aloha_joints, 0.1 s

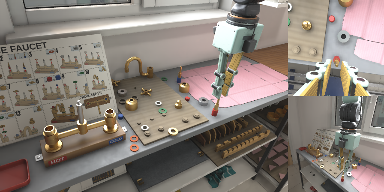R joints -4 43 138 2 -1 2, 538 37 898, 0 0 -100, 0 -100 0, 24. Torso joints 231. Camera 109 617 1303, 71 -42 -56, -48 -87 5
[-0.073, 0.743, 2.416, 0.038, -0.018, 0.033, 0.14, 0.231]

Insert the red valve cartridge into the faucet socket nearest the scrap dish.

[-0.072, 0.770, 2.415, 0.034, -0.045, 0.037, 0.14, 0.231]
